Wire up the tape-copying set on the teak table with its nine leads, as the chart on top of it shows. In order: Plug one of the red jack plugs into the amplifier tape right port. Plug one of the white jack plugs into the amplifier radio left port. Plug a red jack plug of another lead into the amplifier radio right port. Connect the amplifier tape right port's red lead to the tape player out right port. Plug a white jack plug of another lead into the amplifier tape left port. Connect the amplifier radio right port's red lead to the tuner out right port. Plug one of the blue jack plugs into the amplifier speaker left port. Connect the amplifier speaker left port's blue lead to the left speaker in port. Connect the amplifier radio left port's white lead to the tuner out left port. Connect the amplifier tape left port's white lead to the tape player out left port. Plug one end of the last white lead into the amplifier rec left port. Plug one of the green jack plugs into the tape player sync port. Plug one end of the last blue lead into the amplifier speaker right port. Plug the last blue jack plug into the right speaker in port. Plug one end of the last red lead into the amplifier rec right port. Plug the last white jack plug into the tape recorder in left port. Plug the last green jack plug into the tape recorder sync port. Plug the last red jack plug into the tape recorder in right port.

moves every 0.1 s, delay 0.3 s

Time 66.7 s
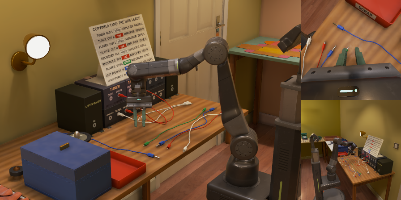C521 R484709726503587450400500494023e564624725

R508507480500481500500
R508507481500480500500
R508507481500480500500
R508508481500481500500
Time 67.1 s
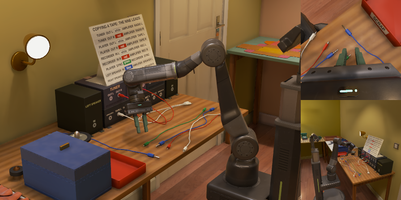C521 R488713716519587454407500463023e560625722

R508509482500481500500
R508509484500481500500
R508510486500481500500
R507511488500483500500
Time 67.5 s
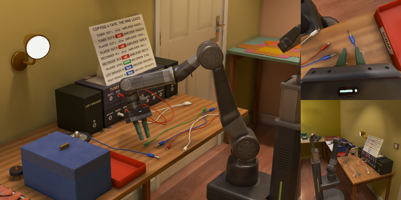C521 R491716708531587461422500437023e556626718

R506509492500487500500
R504507496499491500500
R502503500499495500500
hold
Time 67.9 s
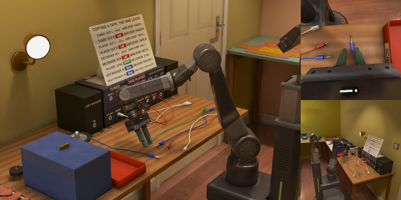C521 R493721702541587471442500418023e553628713

R501499500
hold
R501500500
R503506498500502500500
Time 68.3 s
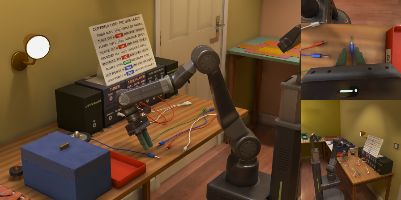C521 R494723701543586474449500414023e551629712

R505514496500503500500
R505517496500503500500
R505515497500503500500
R503508498
R502503499
